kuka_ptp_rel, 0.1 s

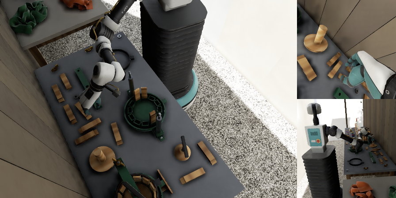R joints 14 54 93 18 -90 64, 432 -617 143, -5 -5 -100, 38 -92 3, 22, tips 15 21 124, 15 73 126, 7 43 74, -10 40 66, -22 39 60. Torso joints 309. Base. Camera 974 -546 1104, -45 17 -87, 37 93 -1

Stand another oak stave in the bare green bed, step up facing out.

PTP_REL {A1 1.18, A2 -0.37, A3 -4.66, A4 -0.75, A5 1.53, A6 -1.26}
GRIP(22.3)
